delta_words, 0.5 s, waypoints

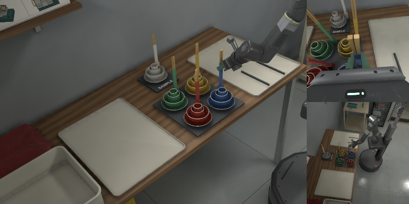R 222 984 1422, -45 70 55, 77 0 64, 17. Base. Camera 1155, -7 63 77, 99 11 0

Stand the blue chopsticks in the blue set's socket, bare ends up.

R down 12 tipright 1 close 9 B500500500
